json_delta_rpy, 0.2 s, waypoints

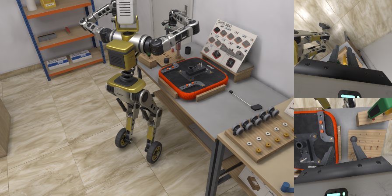R 425 -110 262, -24 7 -97, 30 95 -1, 58. L 317 331 332, 0 0 -100, 98 18 0, 26. Base. Camera -1185 -997 1127, 63 46 -62, 54 -84 -7

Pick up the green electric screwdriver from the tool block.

{"right": {"position": {"x": -4.8, "y": 52.2, "z": -1.1}, "rotation": {"roll": 1.0, "pitch": 1.8, "yaw": 5.5}, "grip": 0.56}, "left": {"position": {"x": 0.1, "y": 0.1, "z": 0.0}, "rotation": {"roll": -0.1, "pitch": 0.0, "yaw": 0.0}}}
